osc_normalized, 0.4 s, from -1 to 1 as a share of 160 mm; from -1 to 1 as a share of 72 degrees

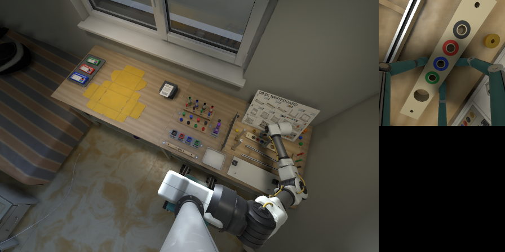R 582 -347 17, 0 0 -100, 100 -8 0, 54, tips 0 -36 200, 27 17 200, -27 17 200. Base. Camera 27 14 1255, 33 16 -93, 42 -91 -1

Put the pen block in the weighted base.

[-0.077, -0.001, 0.198, 0.000, 0.000, 0.000, 0.55, 0.000, 0.000, 0.000, 0.000, 0.000, 0.000, 0.000, 0.000, 0.000, 0.000, 0.000, 0.000]
